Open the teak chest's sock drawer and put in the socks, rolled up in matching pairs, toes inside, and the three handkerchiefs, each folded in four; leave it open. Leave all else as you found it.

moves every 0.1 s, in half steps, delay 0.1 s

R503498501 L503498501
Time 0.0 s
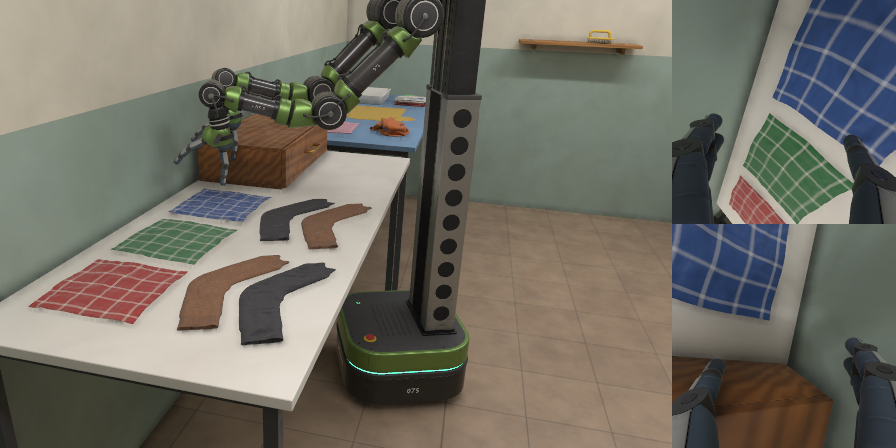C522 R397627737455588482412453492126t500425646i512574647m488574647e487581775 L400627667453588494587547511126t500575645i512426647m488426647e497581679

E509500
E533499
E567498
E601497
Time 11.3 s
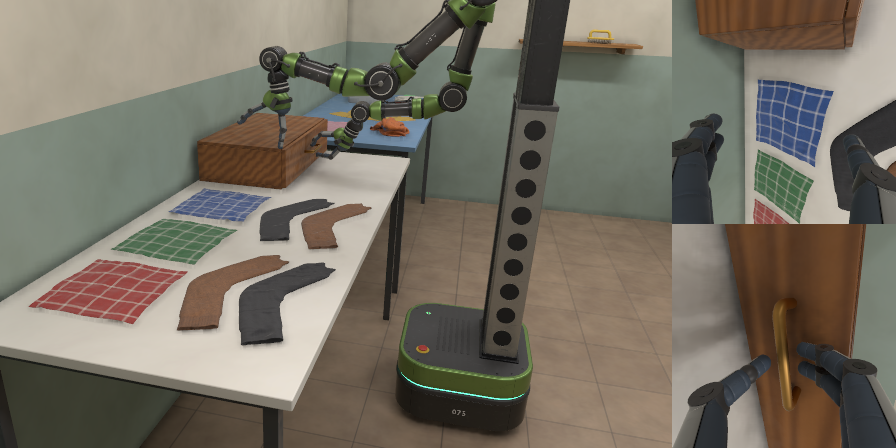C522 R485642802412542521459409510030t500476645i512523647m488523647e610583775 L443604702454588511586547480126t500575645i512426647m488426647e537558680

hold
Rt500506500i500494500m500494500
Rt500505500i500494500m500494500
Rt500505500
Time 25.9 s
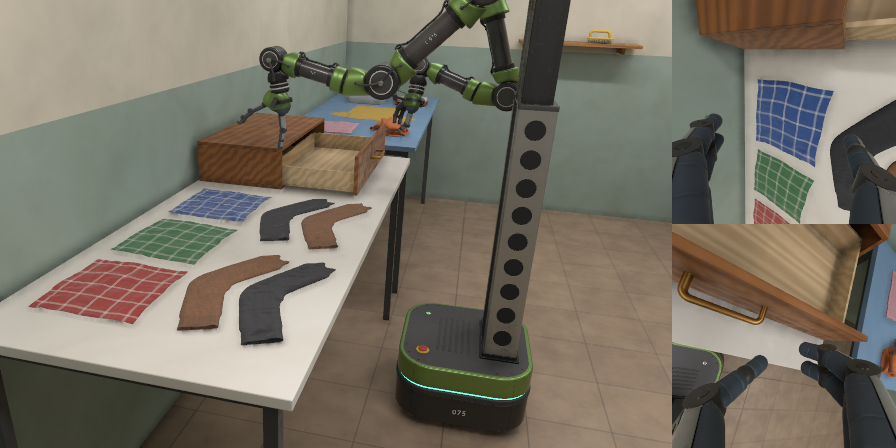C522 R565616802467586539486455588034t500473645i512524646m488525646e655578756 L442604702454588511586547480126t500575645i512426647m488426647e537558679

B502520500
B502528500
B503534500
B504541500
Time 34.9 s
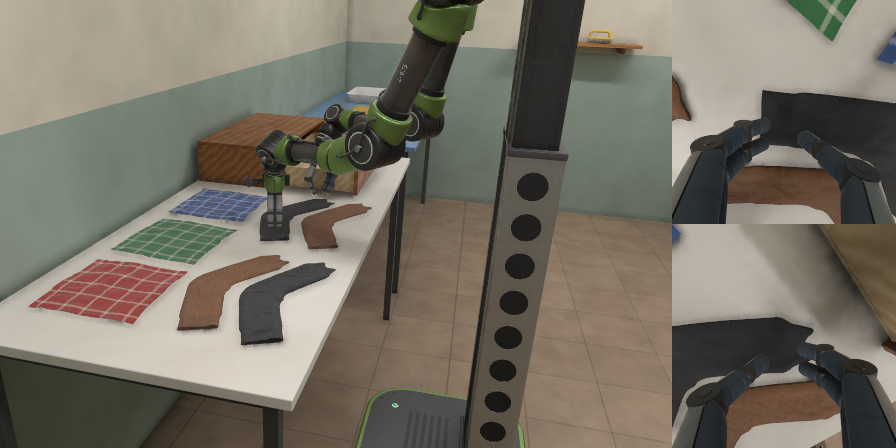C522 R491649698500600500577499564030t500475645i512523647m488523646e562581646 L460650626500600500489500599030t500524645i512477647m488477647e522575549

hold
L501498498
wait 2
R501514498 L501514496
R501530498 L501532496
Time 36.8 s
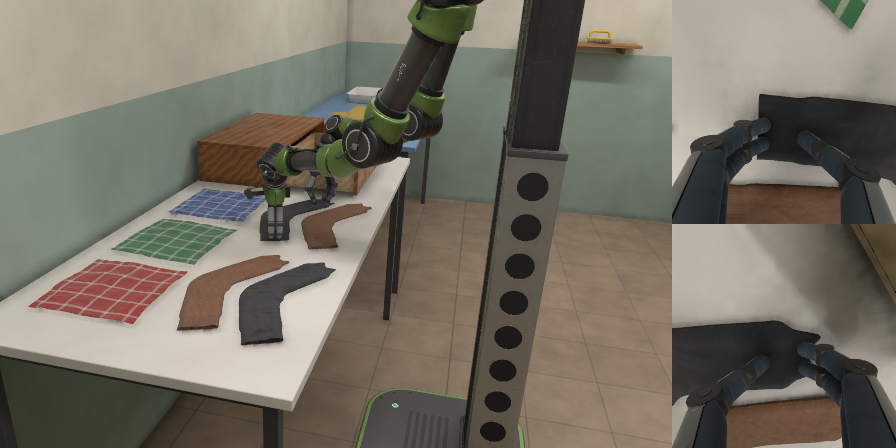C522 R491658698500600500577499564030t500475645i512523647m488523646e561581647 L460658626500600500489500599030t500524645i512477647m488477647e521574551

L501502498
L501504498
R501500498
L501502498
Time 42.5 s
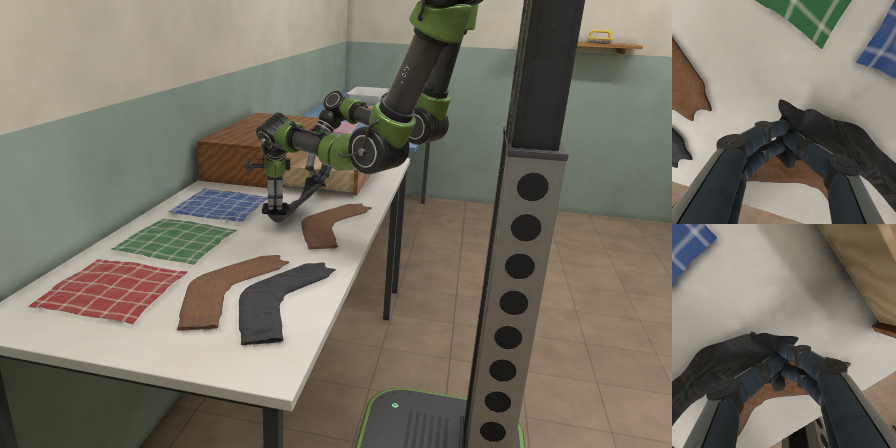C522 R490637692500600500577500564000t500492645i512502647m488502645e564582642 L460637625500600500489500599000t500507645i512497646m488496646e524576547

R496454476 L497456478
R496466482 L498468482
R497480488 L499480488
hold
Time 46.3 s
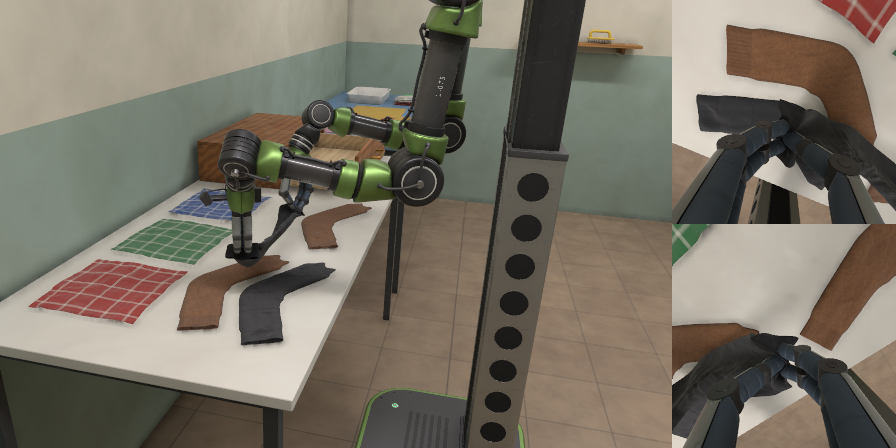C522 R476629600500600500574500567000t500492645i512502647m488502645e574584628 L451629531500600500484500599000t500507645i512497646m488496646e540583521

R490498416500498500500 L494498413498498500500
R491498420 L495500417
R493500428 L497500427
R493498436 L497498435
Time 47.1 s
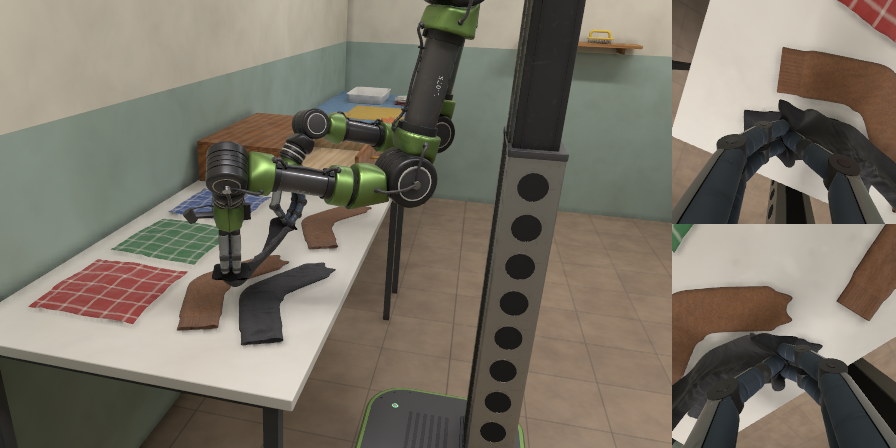C522 R473629576500600500573500568000t500492645i512502647m488502645e565583623 L449630508500600500482500598000t500507645i512497646m488496646e535583517

R501498485498498500500 L501496485498500500500
L501498494
hold
hold
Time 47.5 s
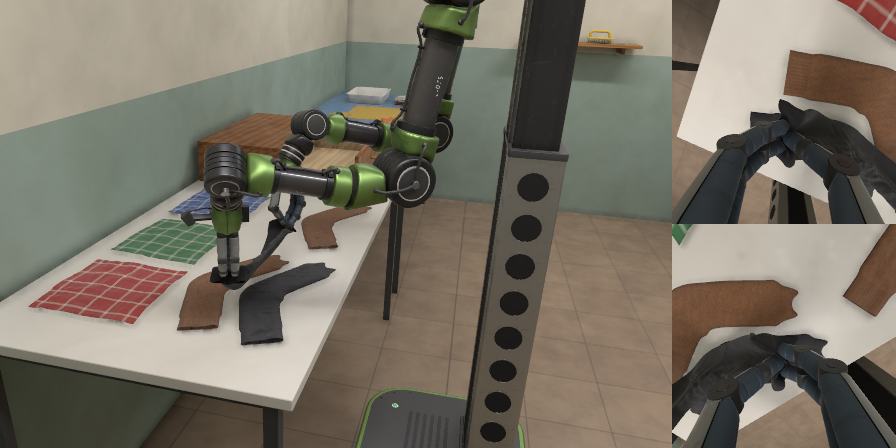C522 R473629573500600500573500569000t500492645i512502647m488502645e563583622 L449629505500600500482500598000t500507645i512497646m488496646e534582516

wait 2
R503500503 L503498503
R503500505
L503498505
hold
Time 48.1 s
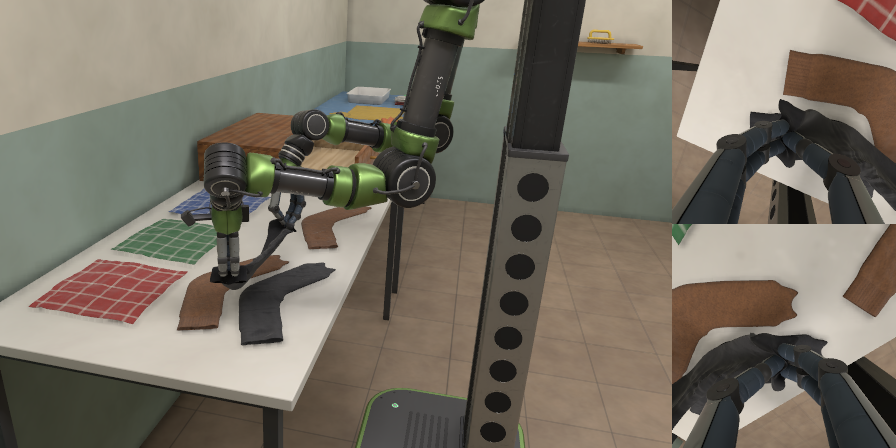C522 R473629574500600499573500569000t500492645i512502647m488502645e563583623 L449630505500600500482500598000t500507645i512497646m488496646e534582516

hold
hold
R502504501 L502504500
R502512501 L504512499
R504522501 L504522501
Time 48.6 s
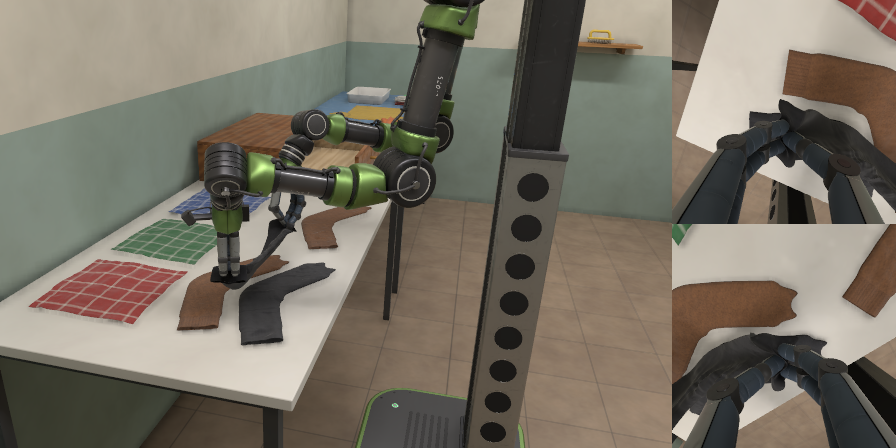C522 R473629574500600499573500569000t500492645i512502647m488502645e564583623 L449630506500600500482500598000t500507645i512497646m488496646e534582516

R504530499 L506530501
R508536498 L508536500
R510540498 L510538500
R516542498 L516540498
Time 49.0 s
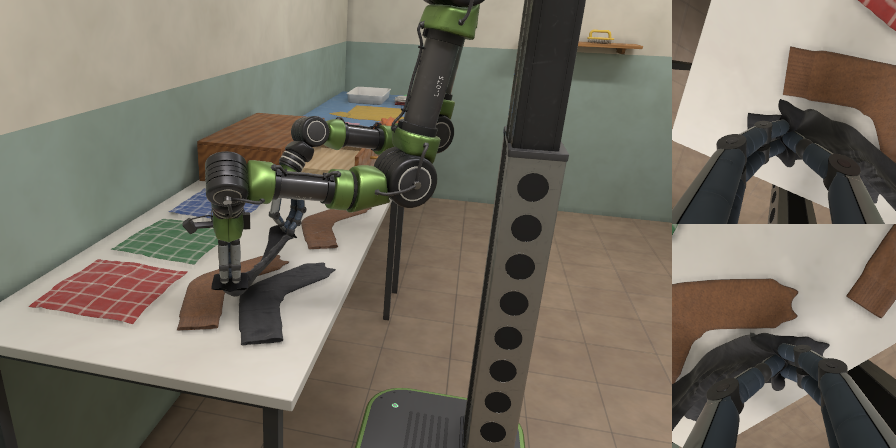C522 R473634574500600499573500569000t500492645i512502647m488502645e564583623 L449634505500600500482500598000t500507645i512497646m488496646e535582516

R522540497 L522540497
R526540496500500502500 L526540496
R528538495 L528538495
R530536495 L530534495
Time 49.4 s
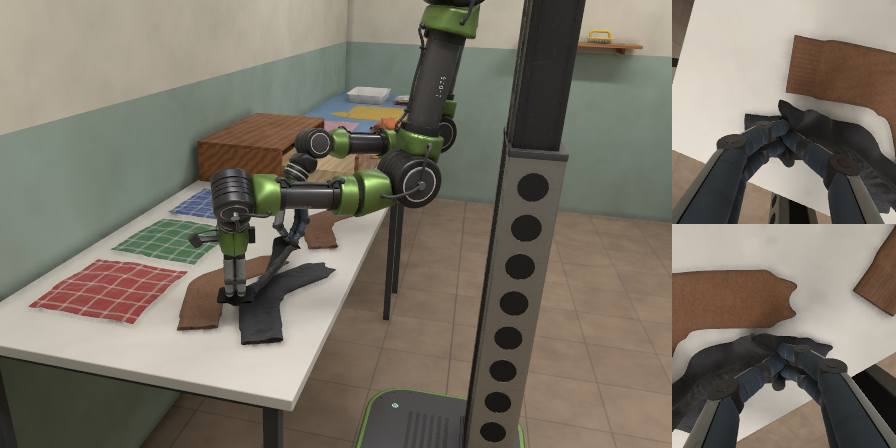C522 R476641573500600500573500569000t500492645i512502647m488502645e566583624 L452641505500600500482500598000t500507645i512497646m488496646e537583517

R530534495 L532534495
R532536495 L532534495
R534534494 L532534495
R533534492 L531532493
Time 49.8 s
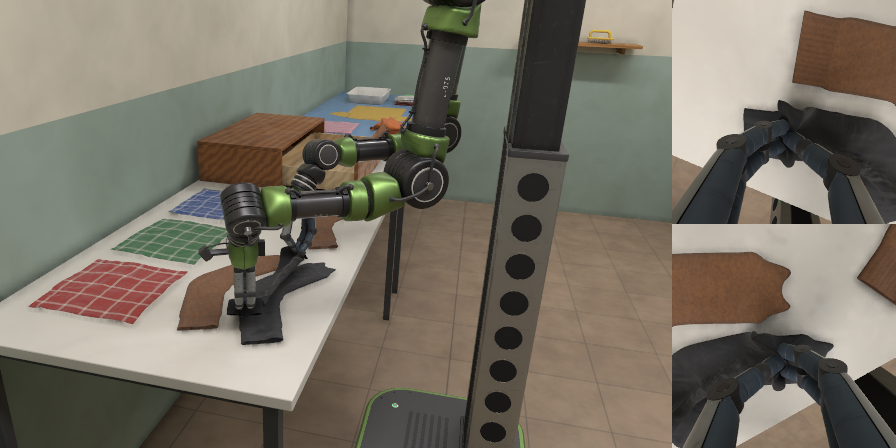C522 R481647572500600500573500569000t500492645i512502647m488502645e569584625 L457648504500600500482500598000t500507645i512497646m488496646e541583518

R532534495 L534534494
R530534495 L532532495
R528530495 L526528496
R521522495 L521522495
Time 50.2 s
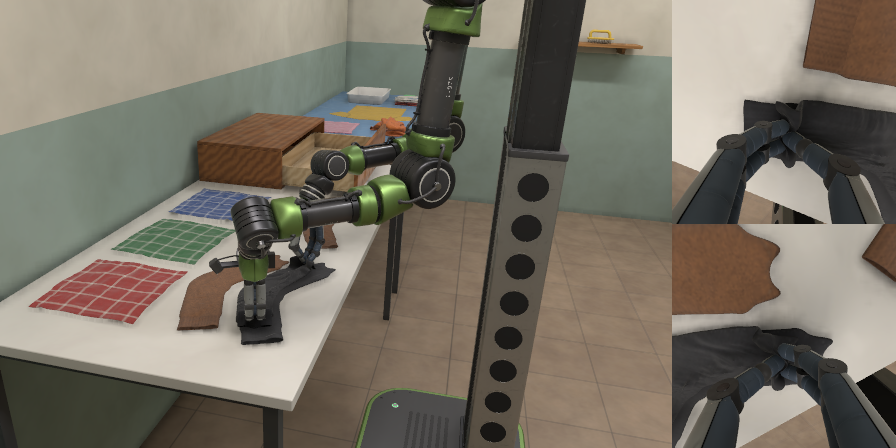C522 R486653571500600500573500569000t500492645i512502647m488502645e572584626 L462654502500600500482500598000t500507645i512497646m488496646e544584519

R518518496 L518518496
hold
L506504501
L502500501
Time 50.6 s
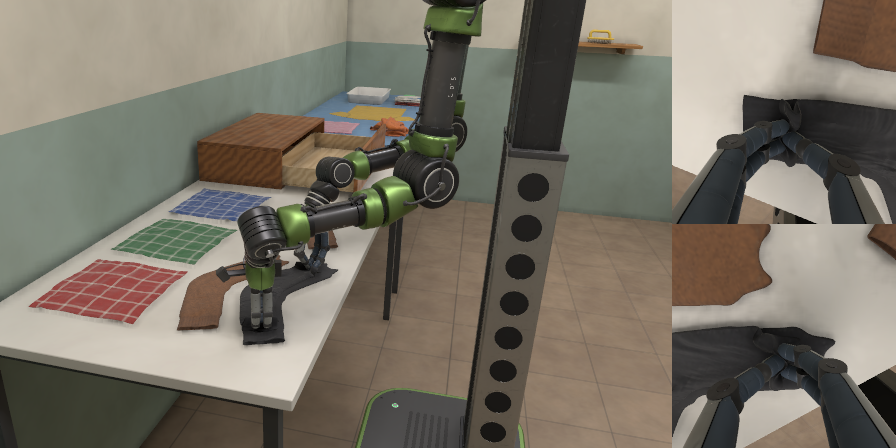C522 R488657570500600500573500569000t500492645i512502647m488502645e573584627 L465657502500600500482500598000t500507645i512497646m488496646e546584519

R502500501
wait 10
R505500503 L503500497
R507502504t500525486i500480488m500484491 L505502495t500476486i500517490m500518490
R510502506t500508495i500497495m500499497 L504502493t500492495i500503497m500504497
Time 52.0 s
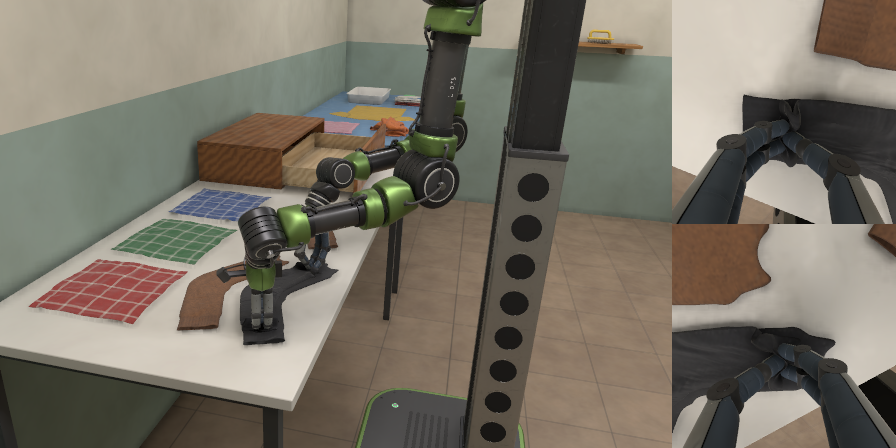C522 R489657570500600500573500569000t500492645i512502647m488502645e574584627 L465657502500600500482500598000t500507645i512497646m488496646e546584519

R510502506t500499500i500505499m500506501 L504502493t500502500i500495500m500496500
R510500506t500490500i500515499m500515501 L504500493t500511500i500486500m500488500
R510500506t500493502i500510500m500510502 L506500492t500507501i500491501m500492500
R510498506t500486501i500515500m500514501 L506498492t500514501i500486501m500486500
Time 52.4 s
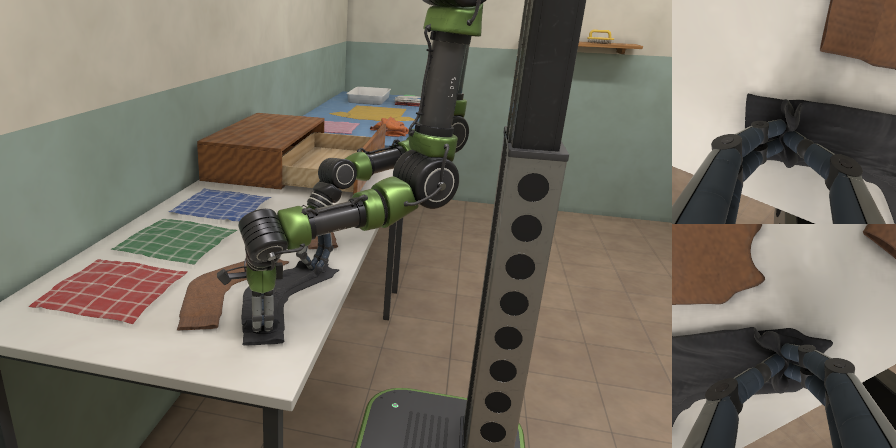C522 R490657571500600500573500569000t500490645i512507646m488508646e575584628 L465658500500600500482500598001t500510645i512492646m488492646e546584519

R510498506t500495501i500505501m500505501 L506498492t500505501i500495501m500494501
R510498506t500492500i500508501m500507500 L504498493t500508500i500493500m500492500
R510500506t500497500i500503501m500503500 L504498493m500496500
R510500506t500494500i500506500m500506500 L504498493t500509500i500494500m500494500
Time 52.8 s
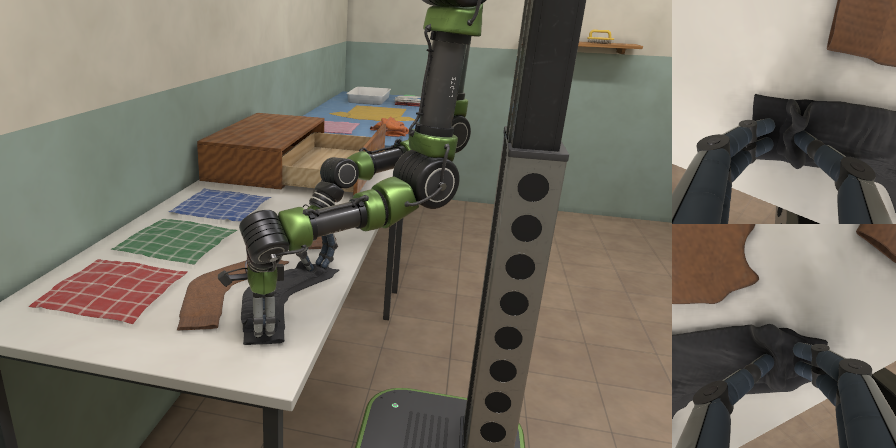C522 R491657572500600500573500569022t500480646i512519647m488519647e576584628 L466658499500600500482500598022t500520646i512481647m488481647e546584519

R510500506 L505498495t500505500i500495500
Lt500503500
L504498499
R502496500 L504496499t500499500
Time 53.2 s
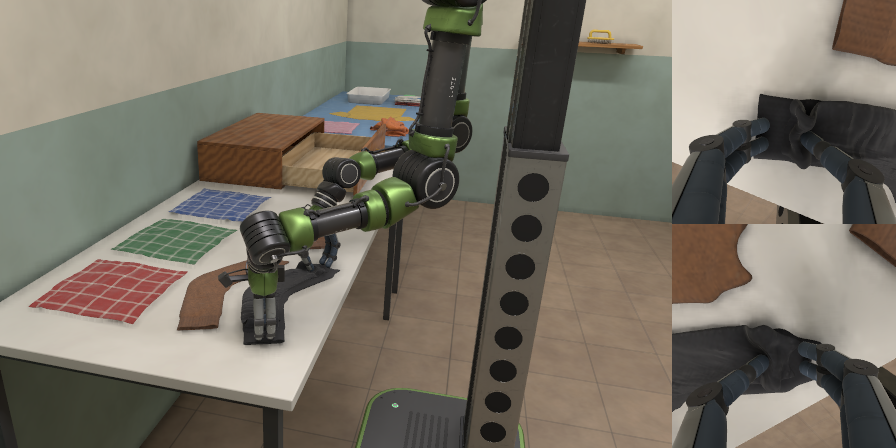C522 R492657573500600500573500569033t500474646i512524647m488524647e577584629 L466658498500600500482500598034t500527645i512476647m488476647e546584519

R502492500 L502492500
R502484500 L502486500
R502478501 L502478501
R502468501 L502468501
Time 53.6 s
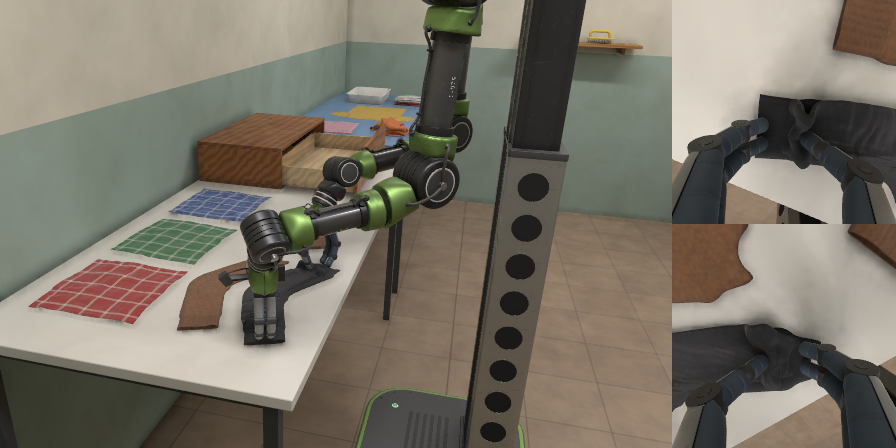C522 R492656572500600500573500569034t500474646i512525647m488525647e577584629 L467657497500600500482500598034t500526645i512475647m488475647e546584519

R502458501 L502458501
R502452501 L500452502
R502452501 L502450501
R502456501 L502456501
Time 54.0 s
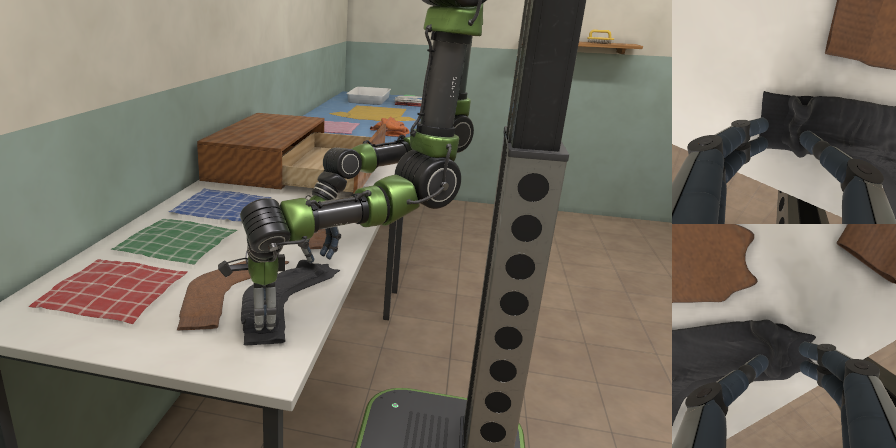C522 R493650573500600500573501569034t500474646i512525647m488525647e578584630 L467651498500600500482500598034t500526645i512475647m488475647e547584519

R502464501 L502462501
R502476501 L502476500
hold
hold
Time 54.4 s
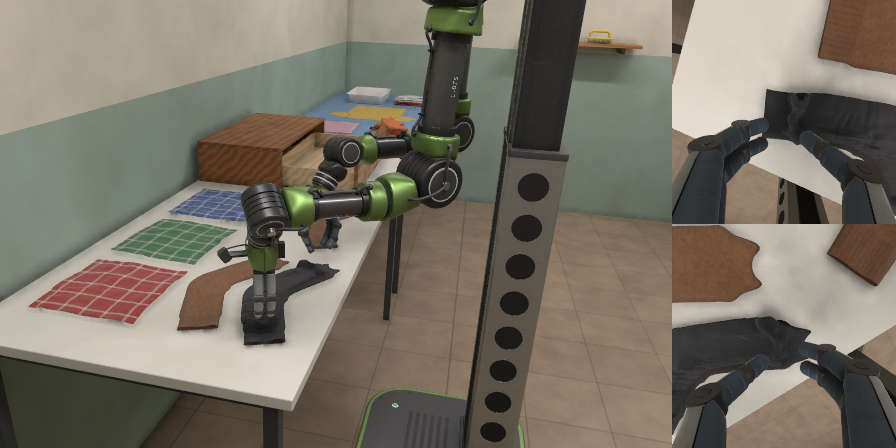C522 R493644573500600500573500569034t500474646i512525647m488525647e579584630 L467644498500600500482500598034t500526645i512475647m488475647e547584520

hold
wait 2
L496486507501502504500
L489472513500506508500
L478454520499512515500
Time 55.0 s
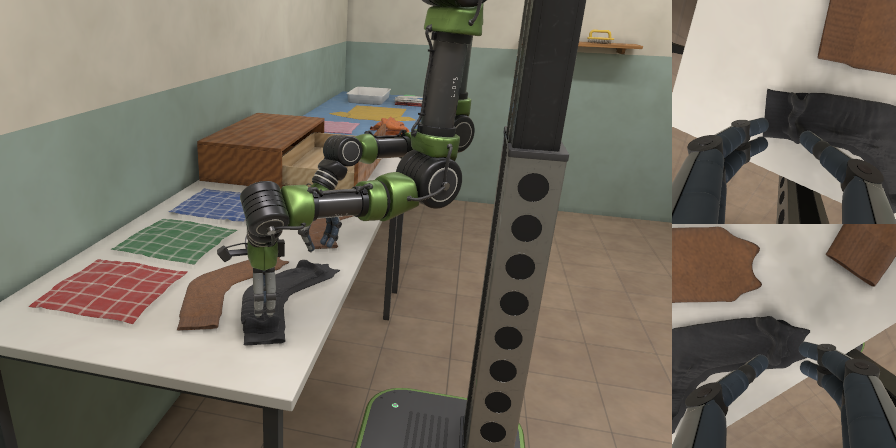C522 R493644573500600500573500569034t500474646i512525647m488525647e579584630 L466644498499600500482500598034t500526645i512475647m488475647e547584520

L469440526498516519500
L464430529497518523500
L464428529497516523500
L469438526497514521500
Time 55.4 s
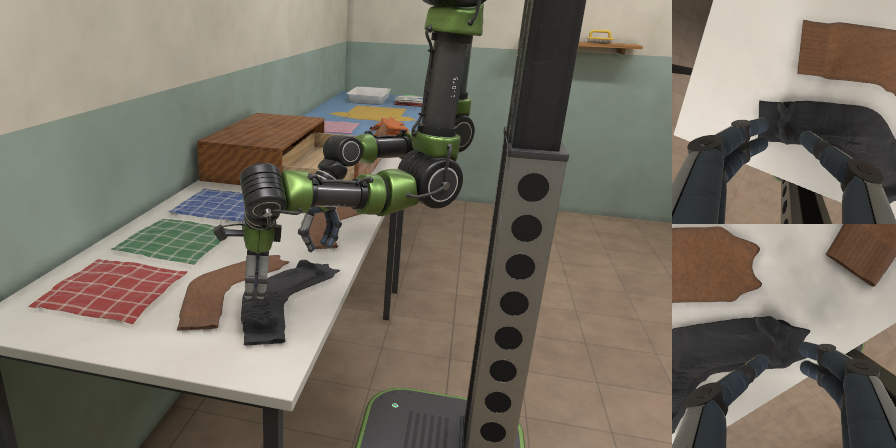C522 R493644573500600500573500569034t500474646i512525647m488525647e579584630 L461635501490599499490499599034t500526645i512475647m488475647e548584520

L476452520499512515500
L486470512500508510500
hold
L500494502
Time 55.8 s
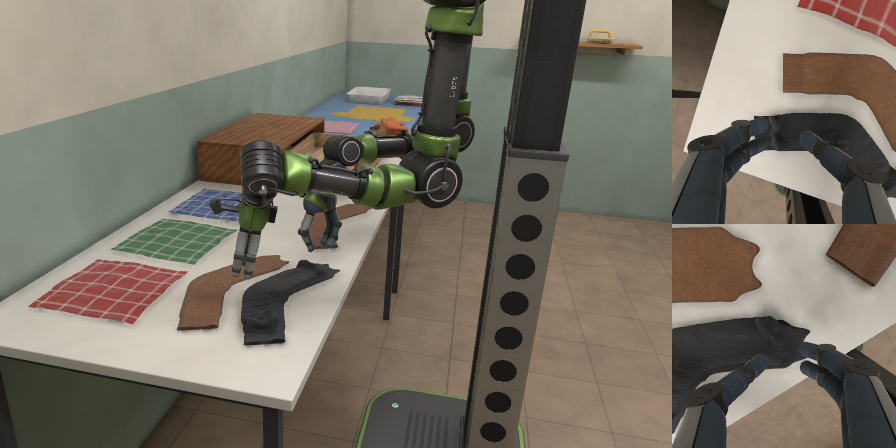C522 R493644573500600500573500569034t500474646i512525647m488525647e579584630 L456626505480598500497500600034t500526645i512475647m488475647e547584520

L502498501500500500500
hold
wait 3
R503500503 B500501500
R503498505 B500502500
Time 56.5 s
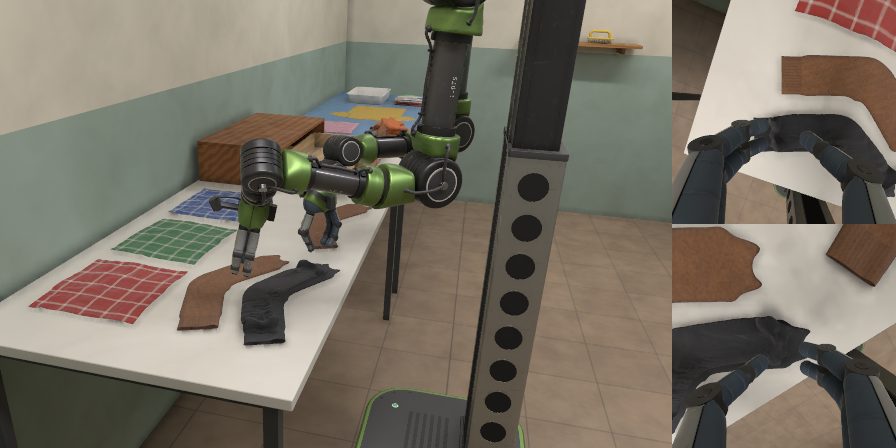C522 R493644573500600500573500569034t500474646i512525647m488525647e579584630 L456626505479598500498500600034t500526645i512475647m488475647e547584520

R504498507 B500503500
R504498507 B500504500
R504500509 B500505500
R505500511 B500505500
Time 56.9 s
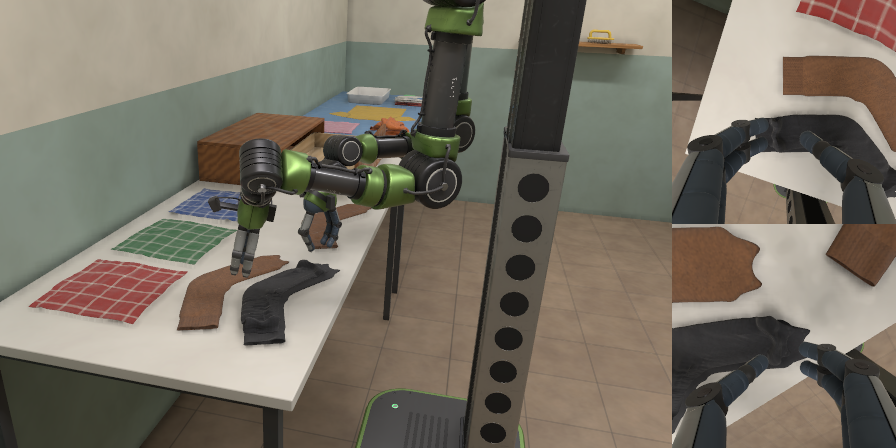C522 R493644573500600500573500569034t500474646i512525647m488525647e579584629 L456626504479598500498500600034t500526645i512475647m488475647e547584519

R505500513 B500505500
R506498517 B500506500
R507498519 B501507500
R507500519 B501508500
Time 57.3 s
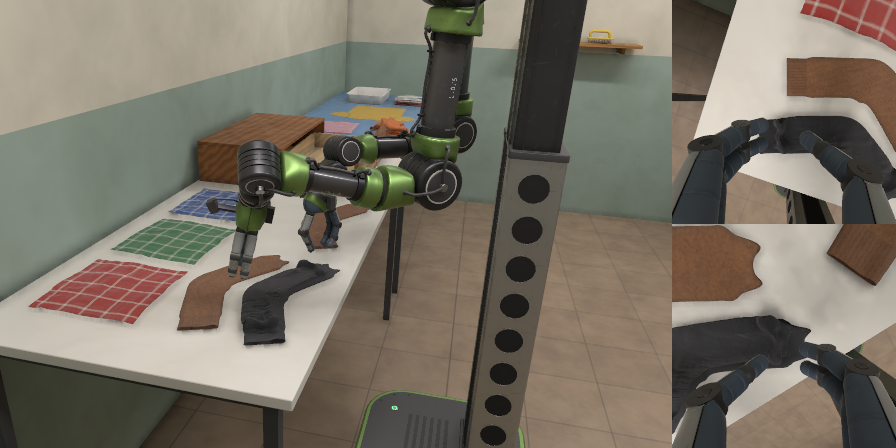C522 R493644572500600500573500569034t500474646i512525647m488525647e580584628 L455626502479598500498500600034t500526645i512475647m488475647e547584517

R507500519 B500508500
R507500521 B500509500
R508498523 B500510500
R508498525 B500510500
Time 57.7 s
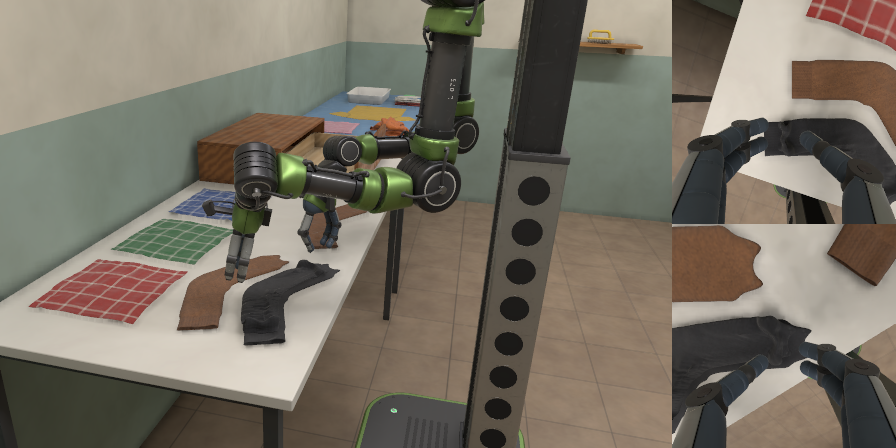C522 R492644572500600500573500569034t500474646i512525647m488525647e581584626 L454626498479598500498500600034t500526645i512475647m488475647e546584513

R508500527 B500511500
R511500528 B501511500
R511500530 B501512500
R509498529 B500512500
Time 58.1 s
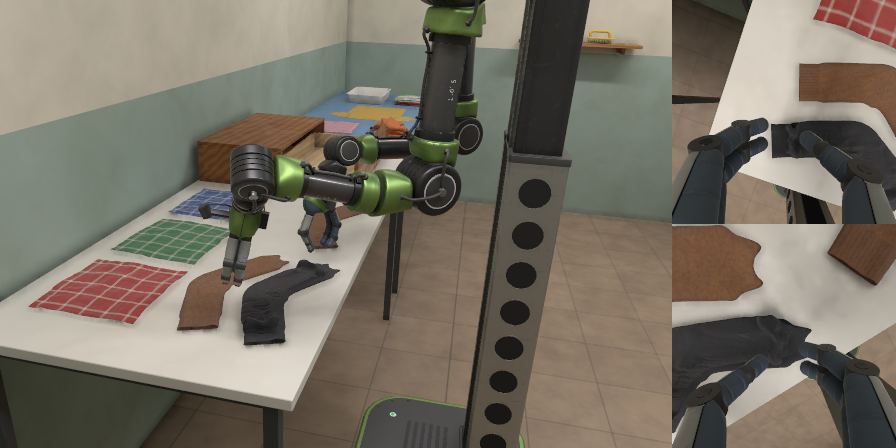C522 R492644572500600500573500569034t500474646i512525647m488525647e583583622 L453626494479598500498500600034t500526645i512475647m488475647e544584509

R511500530 B500513500
R512498532 B501514500
R512498534 B501514500
R510500535 B500514500
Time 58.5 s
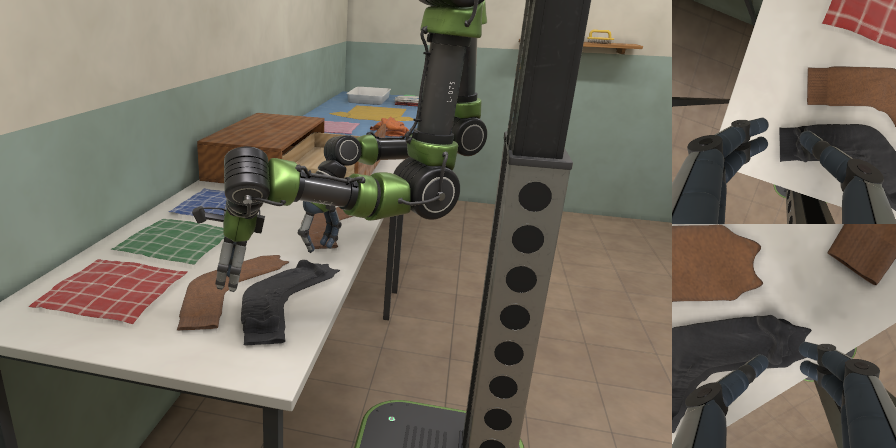C522 R492644572500600500573500569034t500474646i512525647m488525647e585583618 L452626489479598500498500600034t500526645i512475647m488475647e543584504

R511500536 B500515500
R511498536 B501516500
R511498536 B501516500
R511500538 B500516500
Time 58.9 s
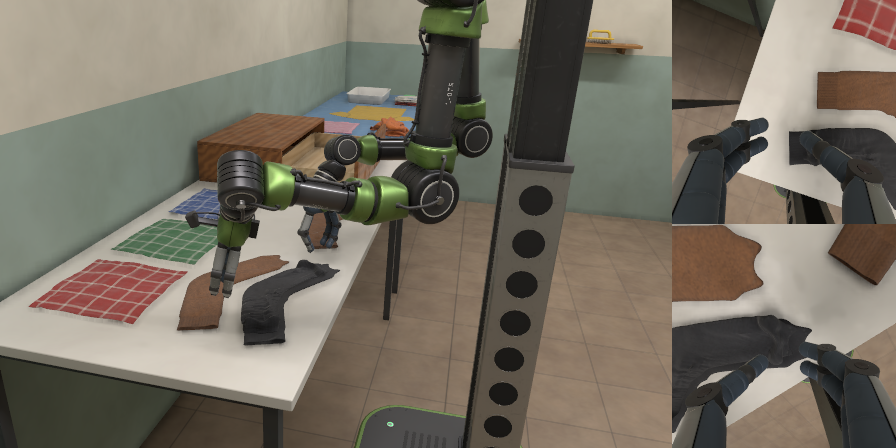C522 R492644572500600499573501569034t500474646i512525647m488525647e587582612 L450626483479598500498500600034t500526645i512475647m488475647e541584498

R514500540 B500516500
R514498540 B501516500
R514498540 B501517500
R512500542 B500517500
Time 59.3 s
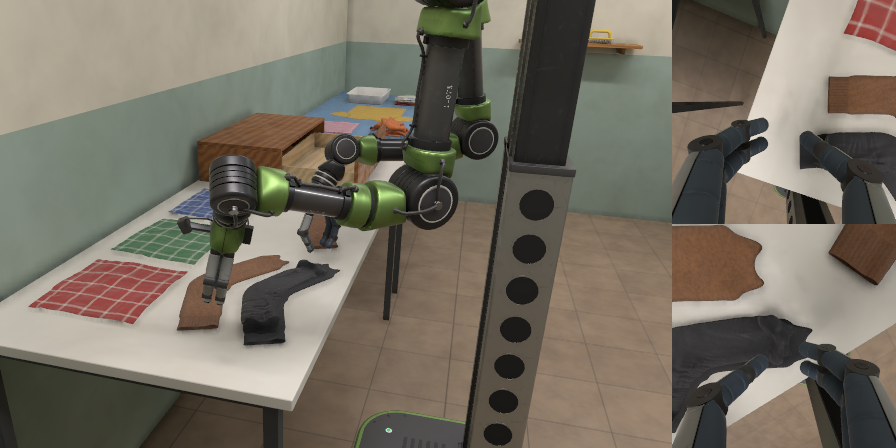C522 R492644572500600500573500569034t500474646i512525647m488525647e589582605 L448626476479598500498500600034t500526645i512475647m488475647e539584491

R514500542 B500518500
R514500542 B501518500
R515500544 B501518500
R512500542 B500518500
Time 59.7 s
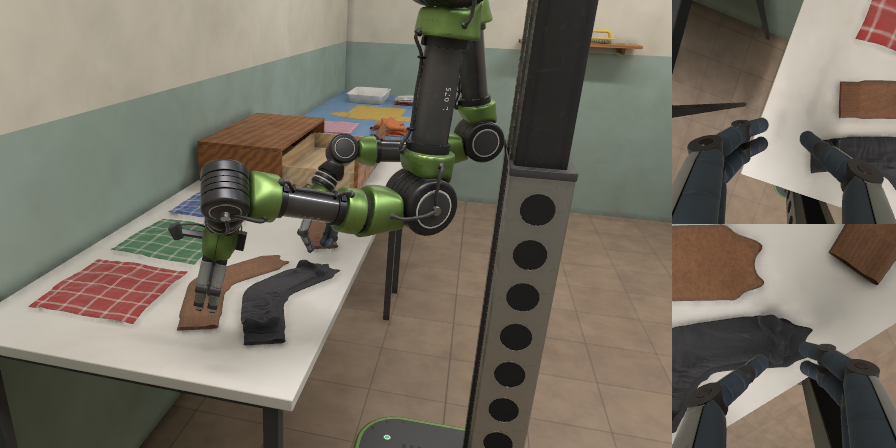C522 R492644572500600500573500569034t500474646i512525647m488525647e590581596 L446626469479598500498500600034t500526645i512475647m488475647e537584484

R513498544 B500518500
R515498544 B501518499
R515498544 B501518500
R515500544 B501518500
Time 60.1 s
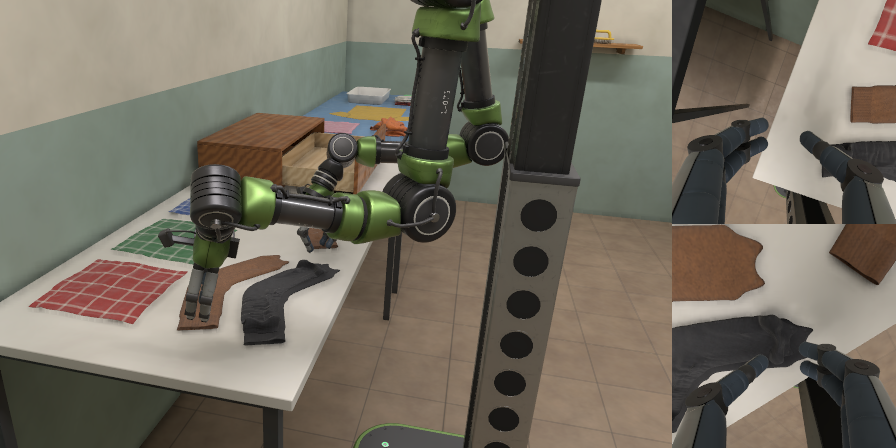C522 R492644572500600500573501569034t500474646i512525647m488525647e591580586 L444626462479598500498500600034t500526645i512475647m488475647e535584477

R513500544 B500518500
R515500544 B500518500
R515498544 B500518500
R515498544 B501518500
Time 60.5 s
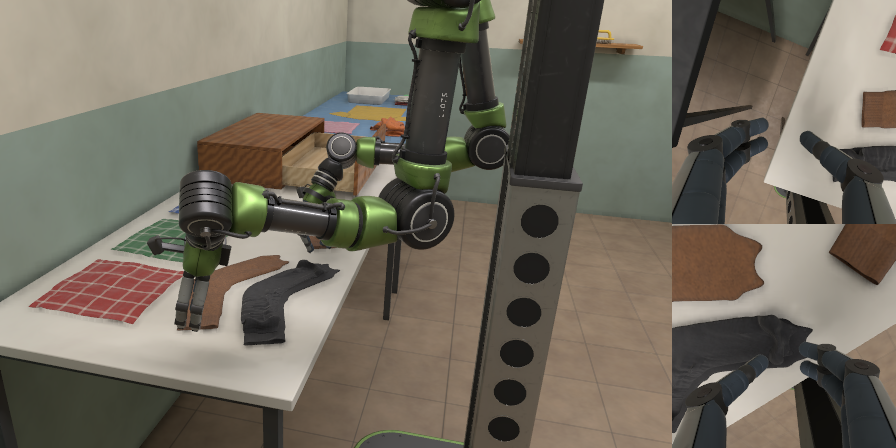C522 R492644572500600500573500569034t500474646i512525647m488525647e591580575 L442626455479598500498500600034t500526645i512475647m488475647e534584469

R515500544 B501518500
R513500544 B501518500
R512500542 B501518500
R514500542 B500518500
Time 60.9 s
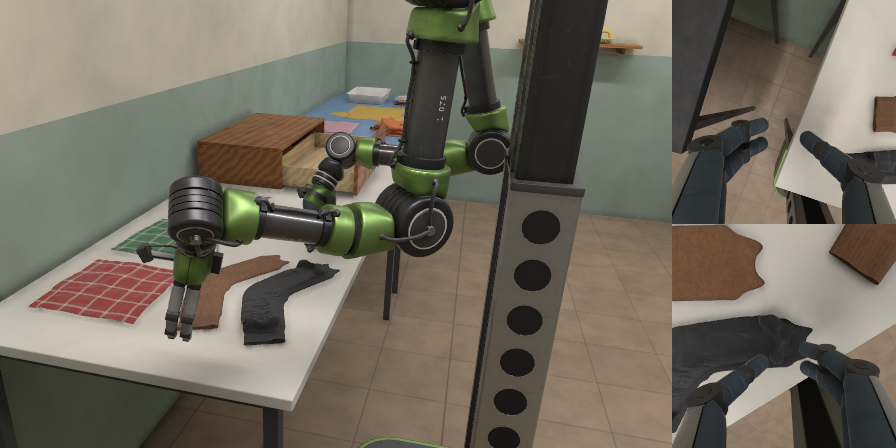C522 R492644572500600499573501569034t500474646i512525647m488525647e589580564 L440626447479598500498500600034t500526645i512475647m488475647e531584462

R514500542 B500517500
R514498542 B500517500
R514498542 B501517500
R512500540 B501516500
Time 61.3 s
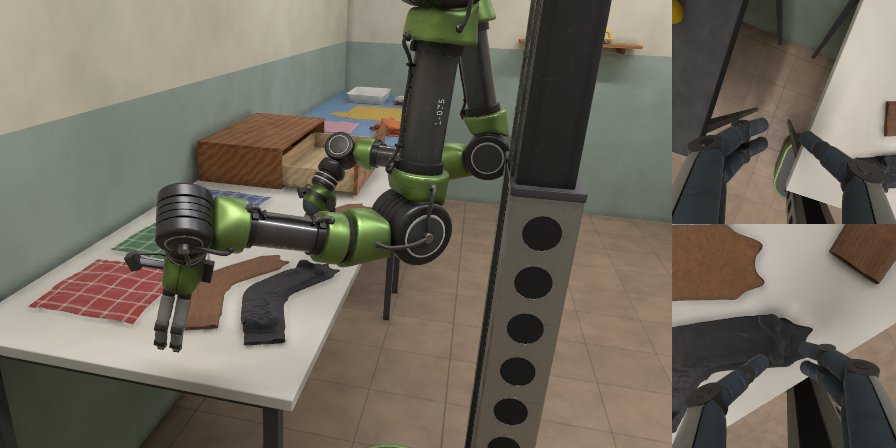C522 R492644572500600500573500569034t500474646i512525647m488525647e586580554 L438626440479598500498500600034t500526645i512475647m488475647e530584455

R511500538 B501516500
R511500538 B500516500
R511498538 B500515500
R513498536 B500514500
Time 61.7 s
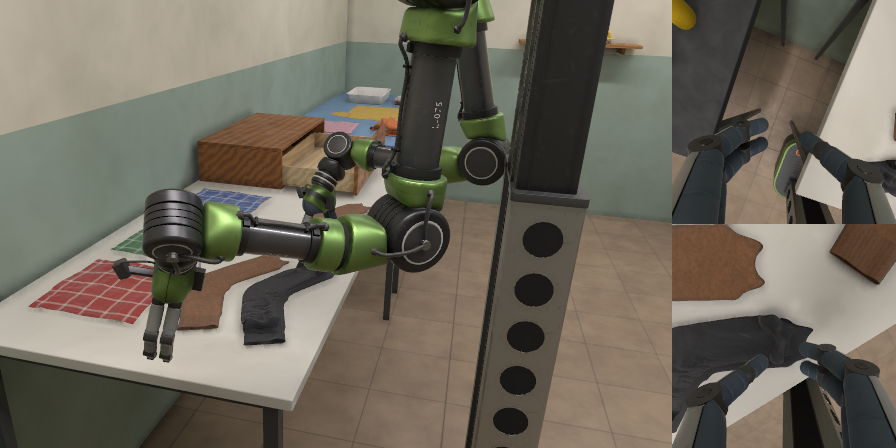C522 R492644572500600500573501569034t500474646i512525647m488525647e581580545 L436626434479598500498500600034t500526645i512475647m488475647e528584448

R513498536 B501514500
R510500535 B501515499
R510500533 B501514500
R509500531 B500513500
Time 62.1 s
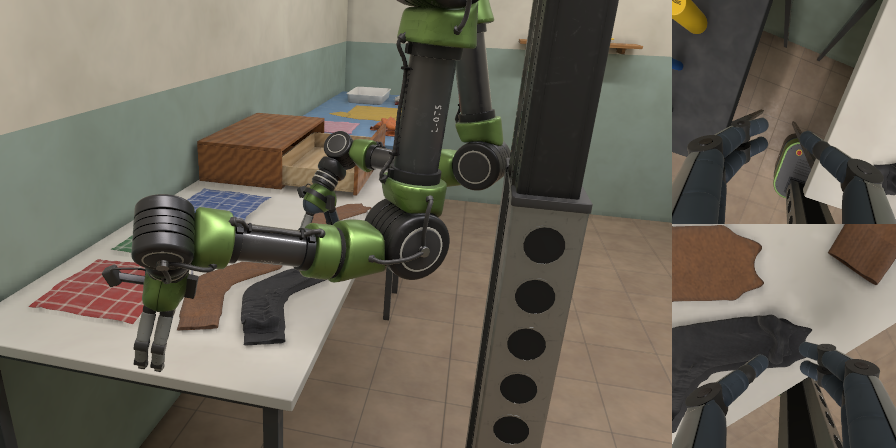C522 R492644572500600500573501569034t500474646i512525647m488525647e577580537 L435626428479598500498500600034t500526645i512475647m488475647e526584443

R511500530 B500512500
R511500530 B500512500
R511498530 B500512500
R508498527 B500511500
